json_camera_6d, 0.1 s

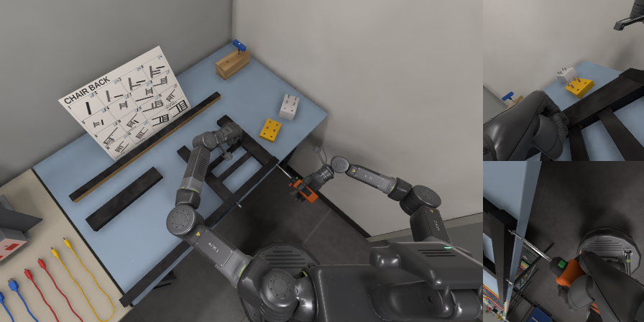R 220 136 975, -79 53 -29, -14 31 94, 0, tips 15 40 120, 19 56 121, 5 44 119, -13 54 122, -29 61 109. L -11 -100 1039, 25 20 95, -65 76 1, 0, tips 21 -44 80, 17 -51 125, 6 -43 75, -10 -40 66, -23 -39 60. Base. Camera 930, 7 -42 -90
{"right": {"position": [0.220, 0.136, 0.975], "rotation": [-0.593, -0.786, 0.174, -0.136, 0.310, 0.941], "gripper": 0.000, "thumb": [0.015, 0.040, 0.120], "index": [0.019, 0.056, 0.121], "middle": [0.005, 0.044, 0.119], "ring": [-0.013, 0.054, 0.122], "little": [-0.029, 0.061, 0.109]}, "left": {"position": [-0.011, -0.100, 1.039], "rotation": [0.715, 0.622, -0.320, -0.654, 0.756, 0.009], "gripper": 0.000, "thumb": [0.021, -0.044, 0.080], "index": [0.017, -0.051, 0.125], "middle": [0.006, -0.043, 0.075], "ring": [-0.010, -0.040, 0.066], "little": [-0.023, -0.039, 0.060]}, "base": [0.000, 0.000, 0.000]}

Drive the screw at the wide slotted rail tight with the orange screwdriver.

{"right": {"position": [0.216, 0.130, 0.975], "rotation": [-0.597, -0.782, 0.177, -0.151, 0.327, 0.933], "gripper": 0.000, "thumb": [0.019, 0.072, 0.102], "index": [0.020, 0.039, 0.115], "middle": [0.005, 0.042, 0.118], "ring": [-0.013, 0.054, 0.122], "little": [-0.028, 0.058, 0.109]}, "left": {"position": [-0.009, -0.081, 1.064], "rotation": [0.705, 0.625, -0.336, -0.672, 0.740, -0.033], "gripper": 0.000, "thumb": [0.022, -0.044, 0.081], "index": [0.017, -0.050, 0.124], "middle": [0.006, -0.043, 0.075], "ring": [-0.010, -0.040, 0.066], "little": [-0.023, -0.039, 0.060]}, "base": [0.000, 0.000, 0.000]}
